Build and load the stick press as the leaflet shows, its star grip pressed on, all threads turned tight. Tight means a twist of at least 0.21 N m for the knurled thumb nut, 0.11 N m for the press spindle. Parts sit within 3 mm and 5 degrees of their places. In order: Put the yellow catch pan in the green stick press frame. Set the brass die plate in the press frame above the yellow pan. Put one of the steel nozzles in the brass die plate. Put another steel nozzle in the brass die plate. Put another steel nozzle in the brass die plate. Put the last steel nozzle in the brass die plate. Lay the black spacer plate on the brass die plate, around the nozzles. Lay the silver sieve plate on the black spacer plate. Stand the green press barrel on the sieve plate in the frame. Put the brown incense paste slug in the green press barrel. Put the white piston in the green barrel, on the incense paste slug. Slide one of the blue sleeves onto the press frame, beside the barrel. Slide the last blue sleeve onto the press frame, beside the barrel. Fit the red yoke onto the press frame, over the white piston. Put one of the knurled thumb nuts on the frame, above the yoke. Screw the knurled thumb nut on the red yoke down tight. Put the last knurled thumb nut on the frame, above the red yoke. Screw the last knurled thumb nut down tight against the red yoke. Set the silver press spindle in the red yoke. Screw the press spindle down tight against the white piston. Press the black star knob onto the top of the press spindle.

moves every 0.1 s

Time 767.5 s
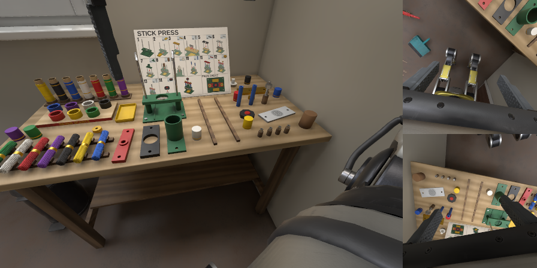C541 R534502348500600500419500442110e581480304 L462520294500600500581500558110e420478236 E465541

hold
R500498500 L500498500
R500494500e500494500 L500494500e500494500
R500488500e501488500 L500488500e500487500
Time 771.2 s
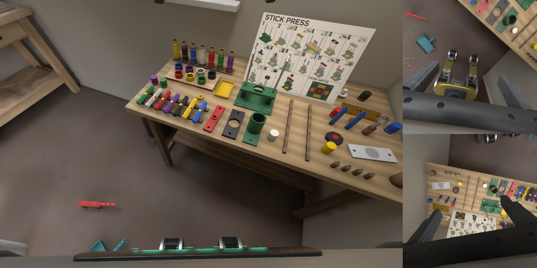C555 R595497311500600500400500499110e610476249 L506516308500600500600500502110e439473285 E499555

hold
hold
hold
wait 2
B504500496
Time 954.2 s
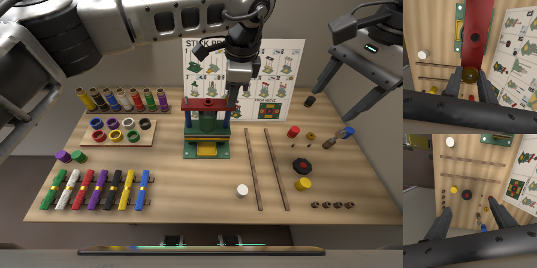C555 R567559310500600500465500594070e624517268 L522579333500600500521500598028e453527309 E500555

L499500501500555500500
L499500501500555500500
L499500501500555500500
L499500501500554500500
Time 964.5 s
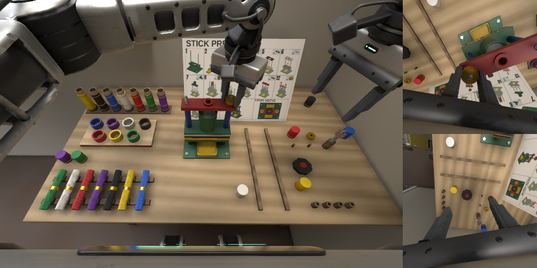C555 R567560310500600500465500594070e624517268 L522580333500600500426500567029e453526309 E500555

L499500500500555500500
L499500500500555500500
L499500500500554500500
L499500501500554500500
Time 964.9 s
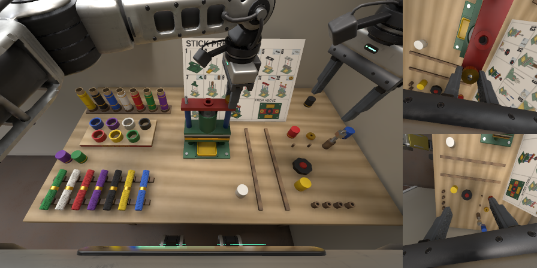C555 R567560310500600500465500594070e624517268 L522580333500600500500500600029e453526309 E500555

L499500501500555500500
L499500501500555500500
L499500501500555501500
L499500501500555501500
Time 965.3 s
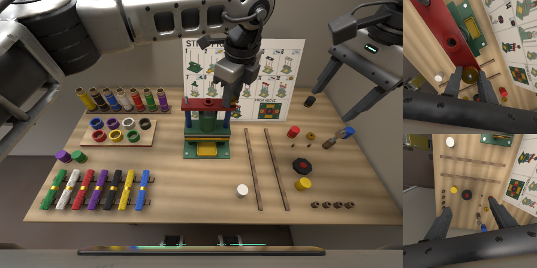C555 R567559310500600500465500594070e624517268 L522580333500600500575500567029e453526309 E500555

L499500501500555500500
L499500502500554500500
L499500502500554500500
L500500502500555500500
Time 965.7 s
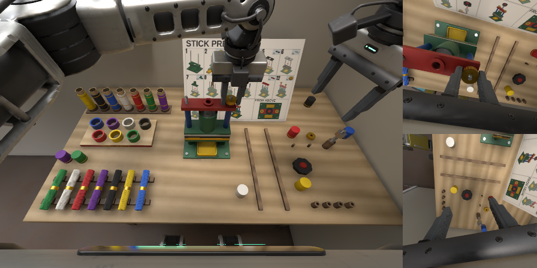C555 R567559310500600500465500594070e624517268 L521580333500600500599500489029e453526309 E500555

L500500502500555500500
L500500502500551500500
L500500502500531500500
L500500502500511500500
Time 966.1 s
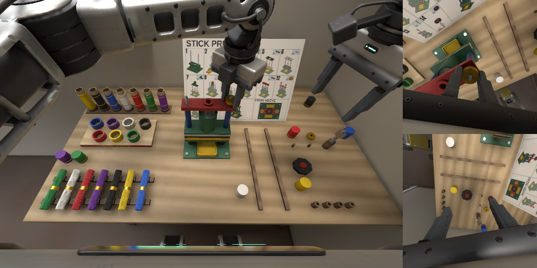C555 R567559310500600500465500594070e624517268 L521580333500600500570500429029e453526309 E500555

hold
hold
L500500500500500500500
hold
hold
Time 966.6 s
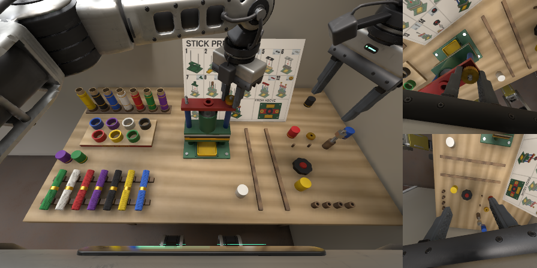C555 R567559310500600500465500594070e624517268 L521580333500600500568500427029e453526309 E500555

hold
L500500501500475500510
L500500501500452500508
L500500501500445500500
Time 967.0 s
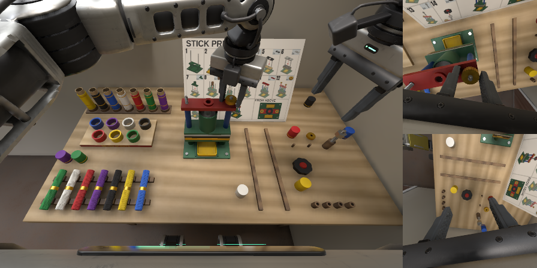C555 R567559310500600500465500594070e624517268 L521580333500600500594500465037e453526309 E500555

L500500501500445500500
L500500500500446500500
L501500500500446500500
L500500500500445500500
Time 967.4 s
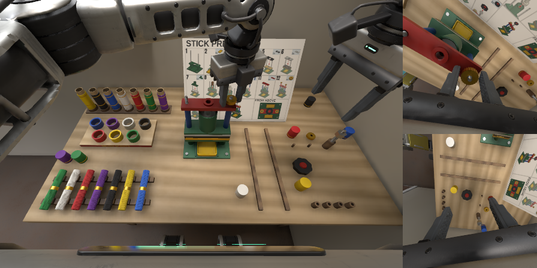C555 R567559310500600500465500594070e624517268 L521580333500600500589500546037e453526309 E500555

L500500500500445500500
L500500500500445500500
L500500500500445500500
L500500500500445500500
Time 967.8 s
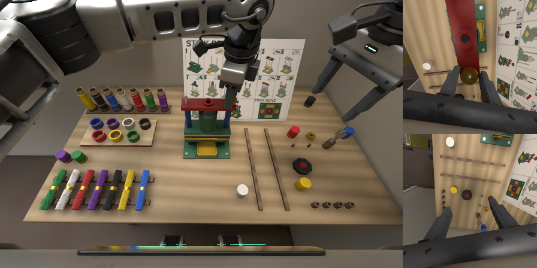C555 R567559310500600500465500594070e624517268 L521580333500600500525500597037e453526309 E500555

L500500500500445500500
L500500500500445500500
L500500500500446500500
L500500500500446500500
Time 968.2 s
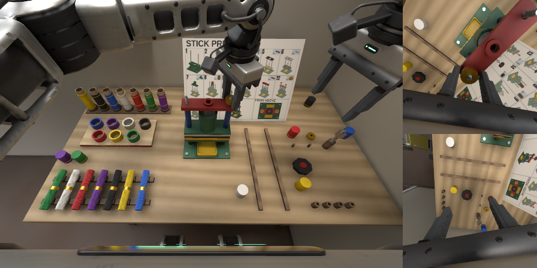C555 R567559310500600500465500594070e624517268 L521580333500600500445500584037e453525309 E500555

L500500500500445500500
L500500500500445500500
L500500500500445500500
L500500500500445500500
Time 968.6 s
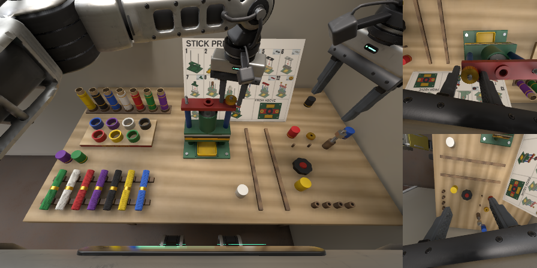C555 R567559310500600500465500594070e624517268 L521580333500600500401500515037e453525309 E500555

L500500500500445500500
L500500499500445500500
L500500499500445500500
L500500500500446500500
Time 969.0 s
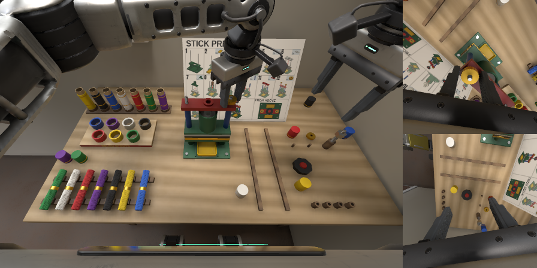C555 R567559310500600500465500594070e624517268 L521580333500600500423500436037e453524309 E500555

L500500500500453500481
L500500500500491500500
L500500500500533500500
L500500500500552500500
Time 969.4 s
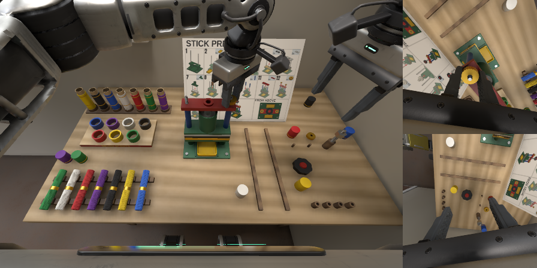C555 R567559310500600500465500594070e624517268 L521580333500600500419500441029e453524309 E500555

L500500500500555500500
L500500500500555500500
L500500500500555500500
L500500500500555500500
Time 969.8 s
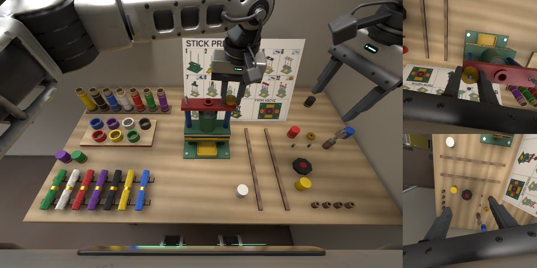C555 R567559310500600500465500594070e624517268 L521580333500600500402500521029e453525309 E500555

L500500500500555501500
L499500500500555501500
L499500500500555501500
L499500500500554501500
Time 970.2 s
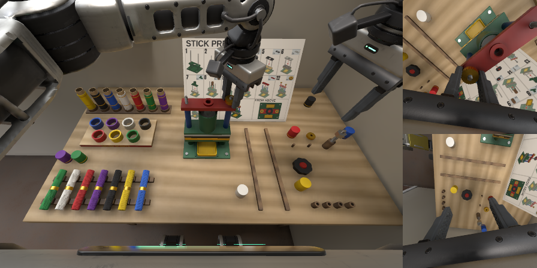C555 R567560310500600500465500594070e624517268 L522580333500600500450500587029e453525309 E500555

L499500500500554500500
L499500501500555500500
L499500501500555501500
L499500501500555500500
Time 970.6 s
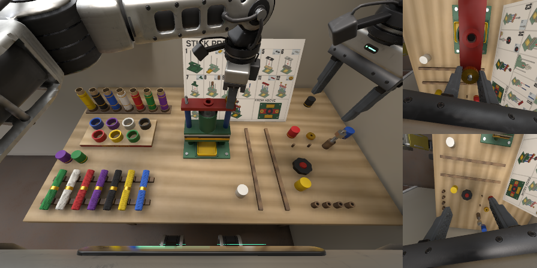C555 R567559310500600500465500594070e624517268 L522580333500600500531500595029e453525309 E500555

L499500501500555500500
L499500501500555500500
L499500501501555500500
L499500501501554500500
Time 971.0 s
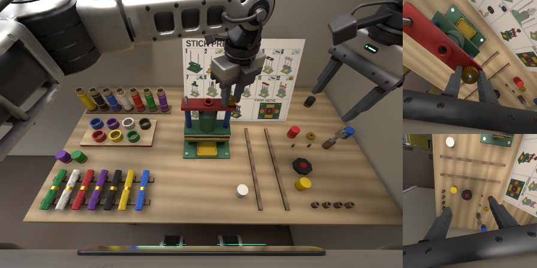C555 R567560310500600500465500594070e624517268 L521580333500600500591500541029e453526309 E500555

L499500501500554500500
L499500502500555500500
L500500502500555500500
L500500502500555500500
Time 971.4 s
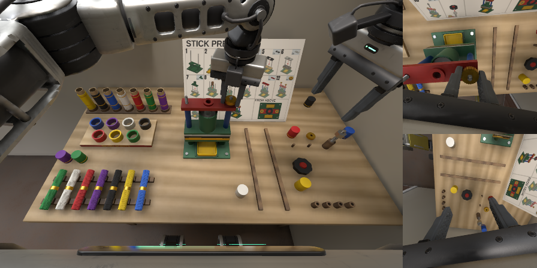C555 R567559310500600500465500594070e624517268 L521580333500600500591500459029e453526309 E500555

L500500501500551500500
L500500501500531500500
L500500501500511500500
hold
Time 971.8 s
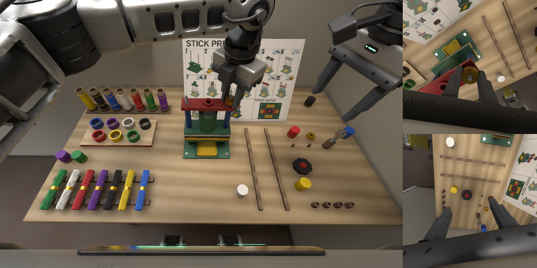C555 R567559310500600500465500594070e624517268 L521580333500600500569500428029e453526309 E500555

hold
L500500501500476500510
L500500501500453500508
L500500501500445500500
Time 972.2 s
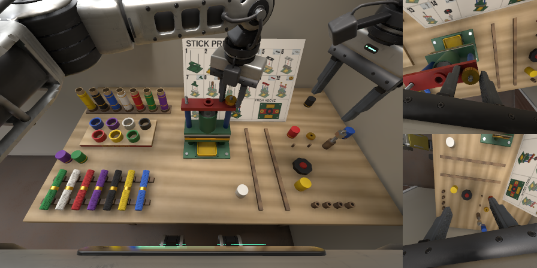C555 R567559310500600500465500594070e624517268 L521580333500600500594500465037e453526309 E500555

L501500500501445500500
L501500500501446500500
L500500500500446500500
L500500500500445499500
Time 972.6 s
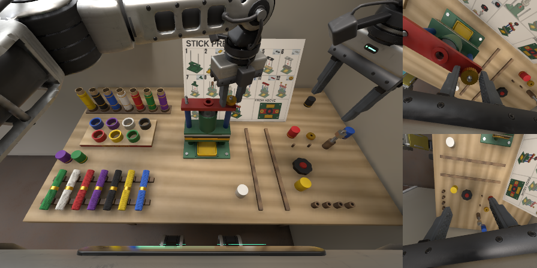C555 R567559310500600500465500594070e624517268 L521580333500600500589500546037e454526309 E500555

L500500500500445499500
L500500500500445500500
L500500500500445500500
L500500499500445500500
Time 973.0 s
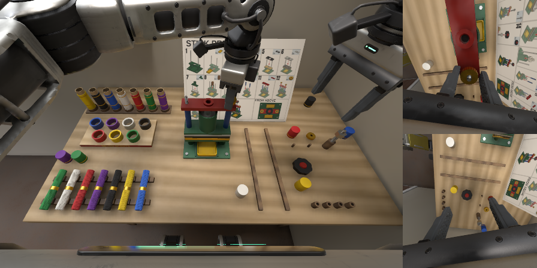C555 R567559310500600500465500594070e624517268 L521580333500600500525500597037e453525309 E500555

L499500500500445500500
L500500500500445500500
L500500500500445500500
L500500500500446500500
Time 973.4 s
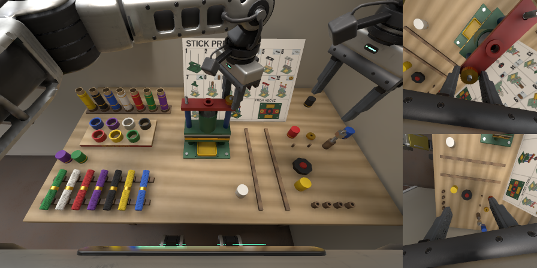C555 R567559310500600500465500594070e624517268 L521580333500600500444500583037e453525309 E500555

L500500500500446500500
L500500500500445500500
L500500500500445500500
L500500500500445500500
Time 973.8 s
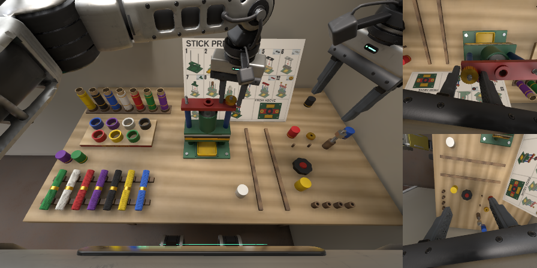C555 R567559310500600500465500594070e624517268 L521580333500600500401500515037e453525309 E500555

L500500500500445500500
L500500500500445500500
L500500500500445500500
L500500500500445500500
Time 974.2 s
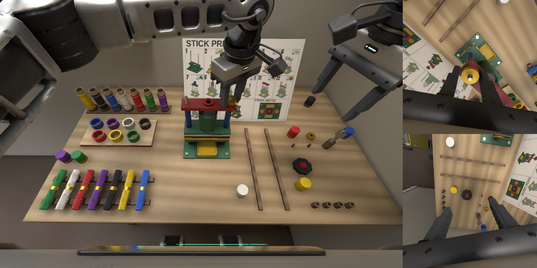C555 R567559310500600500465500594070e624517268 L521580333500600500423500436037e453524309 E500555

L500500500500453500481
L500500500500492500500
L500500500500533500500
L501500500500551500500
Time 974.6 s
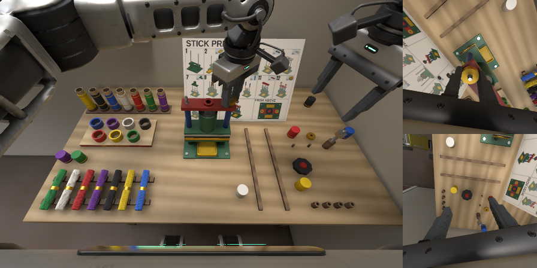C555 R567559310500600500465500594070e624517268 L521580333500600500419500441029e453524309 E500555

L500500500500555500500
L500500500500555500500
L500500500500555500500
L500500500500555500500
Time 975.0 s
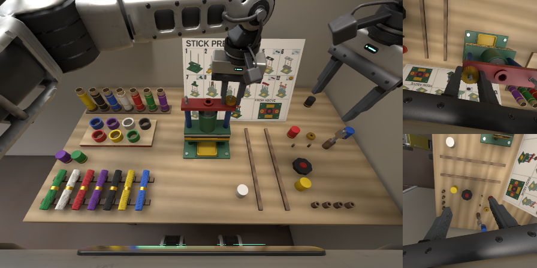C555 R567559310500600500465500594070e624517268 L521580333500600500402500520029e453525309 E500555

L500500500500555500500
L499500500500554500500
L499500500500554500500
L499500500500555500500
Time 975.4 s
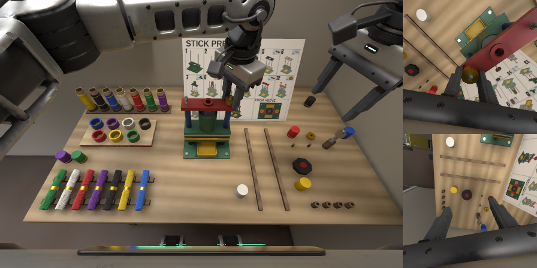C555 R567560310500600500465500594070e624517268 L522580333500600500449500586029e453525309 E500555

L499500500500555500500
L499500500500555500500
L499500501500554500500
L499500501500554500500
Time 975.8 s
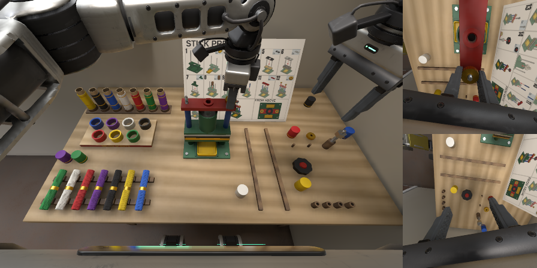C555 R567559310500600500465500594070e624517268 L522580333500600500530500595029e453525309 E500555

L498500501500555500500
L499500501500555500500
L499500501500554500500
L499500502500555500500
